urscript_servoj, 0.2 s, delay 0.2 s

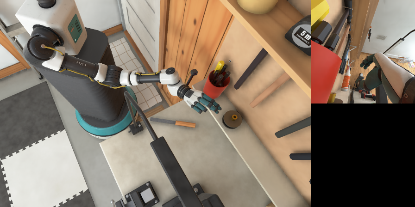R joints 48 -12 67 65 37 -71, 772 -195 232, 91 -39 -12, -2 -34 94, 41, tips 15 19 124, 24 74 126, 7 75 126, -10 40 66, -21 39 60. Torso joints 332. Camera 620 -548 1000, -10 37 -92, 96 28 0
servoj([0.8436, -0.2148, 1.1755, 1.1317, 0.6446, -1.2433])
rq_move(147)
set_thumb([0.015, 0.019, 0.124])
set_index([0.024, 0.074, 0.126])
set_middle([0.007, 0.075, 0.126])
set_ring([-0.010, 0.040, 0.066])
set_little([-0.021, 0.039, 0.060])
set_torso([0.332])

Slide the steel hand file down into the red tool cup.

servoj([0.8535, -0.2419, 1.2384, 1.5301, 0.8517, -1.5123])
rq_move(146)
set_ring([-0.010, 0.040, 0.065])
